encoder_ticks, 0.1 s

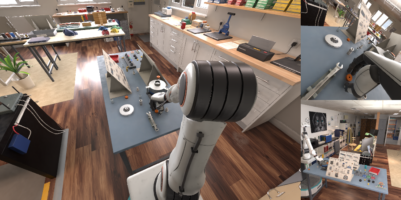R joints 28 5 133 55 31 -104, 516 -128 22, 0 -1 -100, 97 23 0, 38, tips 21 37 176, 34 96 178, 9 96 178, -14 58 92, -31 57 83. Torso joints 460. Base. Head -22 45. Camera 16 125 689, 66 -27 -71, -37 -93 0
2371,2104,3557,2674,2398,866,38,21,37,176,34,96,178,9,96,178,-14,58,92,-31,57,83,460,0,0,2048,1797,2558

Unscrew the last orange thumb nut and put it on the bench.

2371,2086,3550,2631,2411,908,36,22,41,176,34,96,178,9,94,177,-14,58,93,-30,56,83,460,0,0,2048,1797,2558
